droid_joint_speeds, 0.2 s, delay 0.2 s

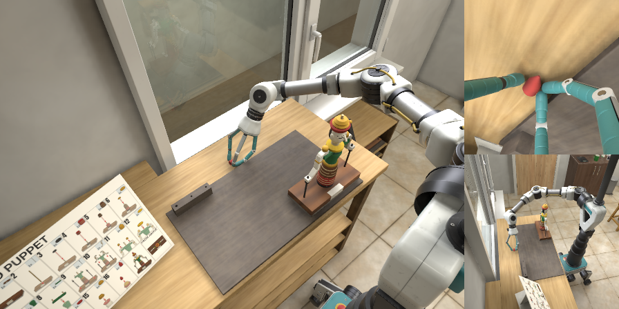R joints 84 35 -99 65 -62 58 23, 666 -56 14, 3 50 -87, -100 7 0, 17, tips 0 -31 199, 6 4 200, -6 3 200. Torso joints 314. Base. Camera 79 413 950, 51 -40 -76, -68 -73 -7

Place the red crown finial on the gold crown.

[0.00, 0.00, 0.00, 0.00, 0.00, 0.00, 0.00, 1.00, 0.000, 0.025, 0.000, -0.011, -0.005, 0.005, 0.017, -0.012, 0.001, 0.000, 0.000, 0.000, 0.00]
